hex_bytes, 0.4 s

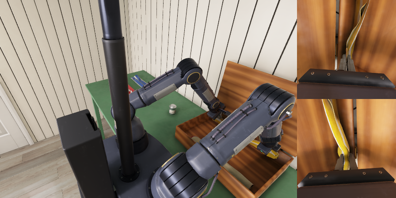R 636 690 575, 52 79 33, 67 -61 41, 15. L 471 691 838, 52 79 33, -67 61 -42, 3. Base. Camera 794, 0 55 84, 100 1 0

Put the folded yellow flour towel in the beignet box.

805708846800800800EA27FC8FB83C800800800FF6800800800
